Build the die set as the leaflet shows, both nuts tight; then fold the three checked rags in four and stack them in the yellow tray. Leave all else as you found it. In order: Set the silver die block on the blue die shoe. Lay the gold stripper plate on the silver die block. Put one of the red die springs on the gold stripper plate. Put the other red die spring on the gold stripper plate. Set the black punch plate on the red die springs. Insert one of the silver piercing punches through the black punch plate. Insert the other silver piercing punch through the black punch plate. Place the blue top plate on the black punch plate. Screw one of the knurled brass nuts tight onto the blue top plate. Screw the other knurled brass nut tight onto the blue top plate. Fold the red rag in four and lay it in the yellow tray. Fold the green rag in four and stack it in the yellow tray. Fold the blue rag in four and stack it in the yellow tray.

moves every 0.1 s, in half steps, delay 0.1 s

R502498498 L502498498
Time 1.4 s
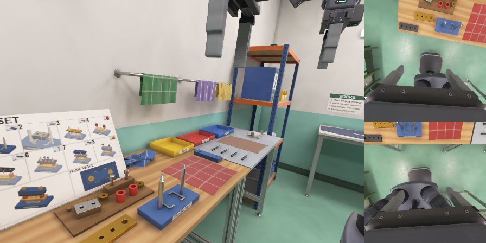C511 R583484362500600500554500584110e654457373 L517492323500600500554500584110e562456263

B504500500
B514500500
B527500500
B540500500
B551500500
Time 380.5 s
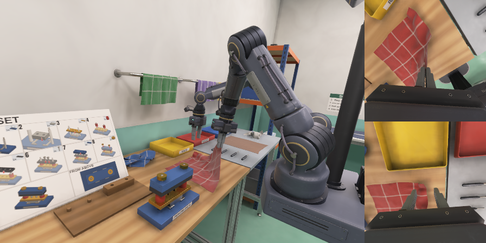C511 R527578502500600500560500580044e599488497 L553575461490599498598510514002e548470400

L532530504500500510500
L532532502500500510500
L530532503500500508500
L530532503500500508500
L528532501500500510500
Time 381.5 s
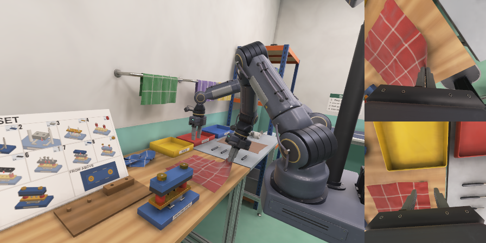C511 R527578502500600500560500580044e599488497 L570594463472596495595528514002e561475423

L522530503500500510500
L520524501500500508500e522520533
L514518501500500506500
L508512500500500504500
hold
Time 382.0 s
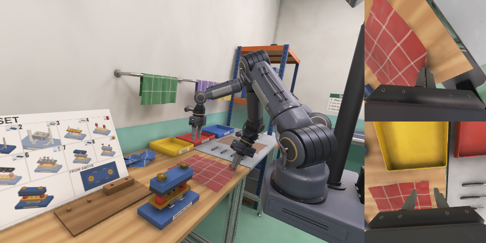C511 R527578502500600500560500580044e599488497 L573599464467594494593534514002e568480431

L502500498
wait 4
L500498496
hold
hold
hold
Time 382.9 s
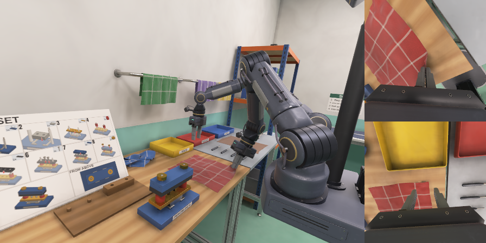C511 R527578502500600500560500580044e599488497 L573600463466594494593534514002e568479431

L500500498500500502516
hold
hold
hold
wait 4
R498500494 L510498500
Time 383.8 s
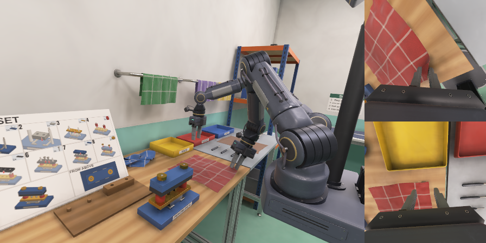C511 R527578502500600500560500580044e599488497 L573600463466594494593535514018e568480431

R497500488 L518496501500500498500
R495500484 L526494501500500494500
R491502482 L528488501502498492503
R489504477 L520476501505492484500
R489504475 L510468500507488474506
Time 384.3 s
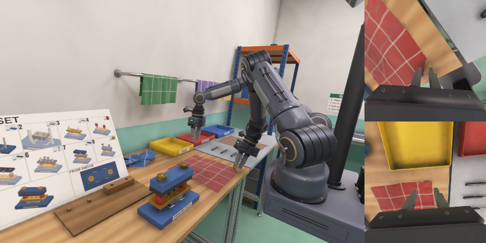C511 R525579498500600500560500580044e597489495 L579597464472596495595528517021e567478429

R489502475 L502464498507486470500
R489502475 L498464496507484472503
R489502475 L495464490507482474500
R489504475 L489468483505478478503
R489504475 L479478477503476486500
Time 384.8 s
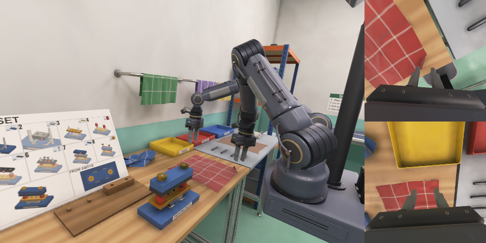C511 R521580491500600500560500580044e594490491 L578588462497600499594503533030e553474414

R489502475 L473486475502474492503
R489502477 L473492473500474498500
R489504477 L471492471500474500503
R489504477 L470494468500476500500
R489502475 L469494470500476500500
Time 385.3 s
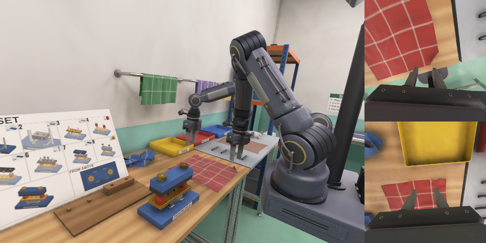C511 R518581485500600500560500580044e590492488 L570585455501600500584499555036e550470404

R489502475 L469492470500474500500
R489504475 L471492471500474500505
R489502477 L471494471498476500500
R491502478 L471494471498476500500
R491502480 L473494475500478500500
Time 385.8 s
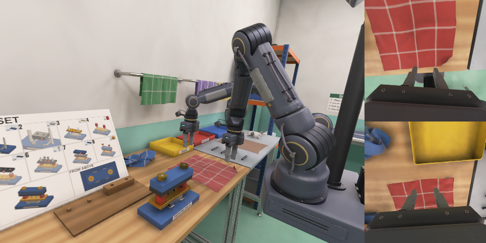C511 R515582479500600500560500580044e587494484 L561584447501600500568499573041e550467396

R493502482 L479494479500482502503e495496476
R495500488 L485496483500486502500
R498500492 L491496490500490500500
R500500496 L496498494
hold
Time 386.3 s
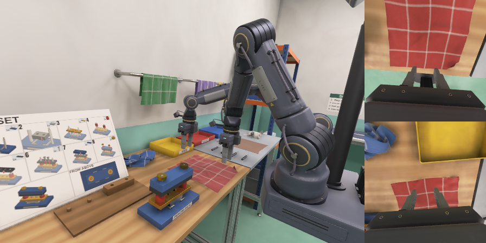C511 R513583476500600500560500580044e586495482 L557583443501600500560499580044e549466391

hold
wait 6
L504498502
hold
hold
hold
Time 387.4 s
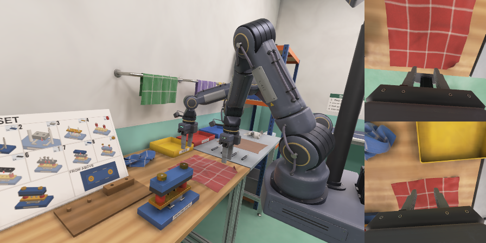C511 R513583476500600500560500580044e586495482 L557583444501600500560499580044e550466391

R502506498 L502506498
R504514496 L504516496
R504522494 L506524492500500502500
R504528492 L506528492
R504534492 L506532490500498502500
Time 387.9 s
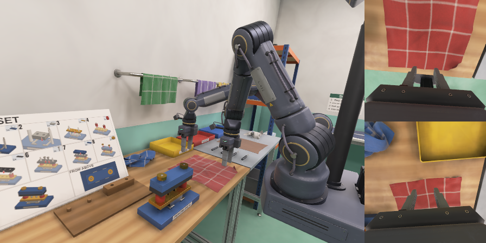C511 R513587475500600500560500580044e585497482 L558588442500600500560500580044e549467395

R504536492500498500500 L506536492
R504538494 L506538492
R504536496 L504538494
R504532498500500502500 L502534496
R504526498 L502526498
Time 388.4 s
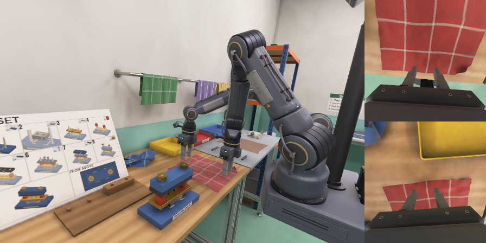C511 R514598474500600500559500581044e582501482 L559598441500600500559500581044e548471404

R502518498 L502518500
R500512500 L502512500
R500506500 L502506500
hold
hold
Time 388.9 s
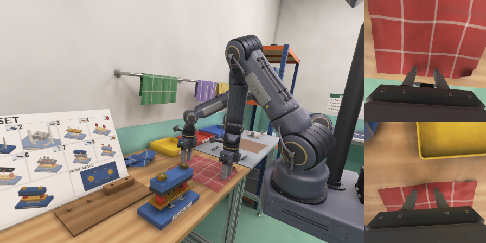C511 R514601474500600500559500581044e581503482 L559601441500600500559500581044e548473407

hold
R502504498 L500504500
R502508500 L500508500
R502510500 L502508500
R502506500 L502504500
R502506500 L502504498
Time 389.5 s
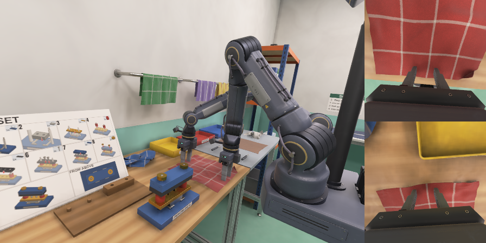C511 R514602474500600500559500581044e581504482 L559602441500600500559500581044e548473408

R502506500500500500494 L502504498500500500494
hold
R502506500500500500494
hold
R502504500 L502502500
R504504498
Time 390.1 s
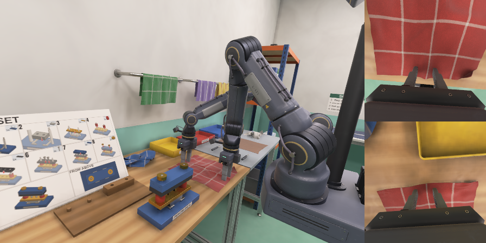C511 R514602474499600500559500581039e581504482 L559602441500600500559500581038e548474408

R504504498498500500494 L502502498500500500494
hold
hold
hold
R502504498500500498500 L502504498
